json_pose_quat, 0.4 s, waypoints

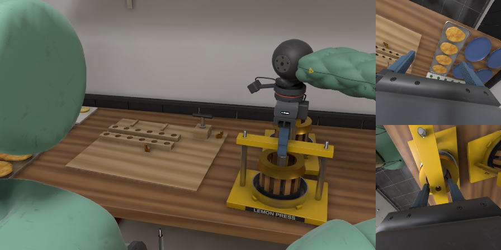R 629 -354 159, 0 0 -100, 98 -20 0, 46. L 697 376 317, 0 0 -100, 0 100 0, 110. Camera -158 -247 582, 89 14 -43, 15 -99 -2
{"right": {"position": [0.629, -0.354, 0.159], "rotation": [0.003, -0.776, -0.631, 0.000], "gripper": 0.046}, "left": {"position": [0.697, 0.376, 0.317], "rotation": [0.001, 0.000, -1.000, 0.000], "gripper": 0.110}}

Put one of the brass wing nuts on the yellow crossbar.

{"right": {"position": [0.642, -0.349, 0.204], "rotation": [0.003, -0.779, -0.627, 0.000], "gripper": 0.048}, "left": {"position": [0.696, 0.376, 0.317]}}
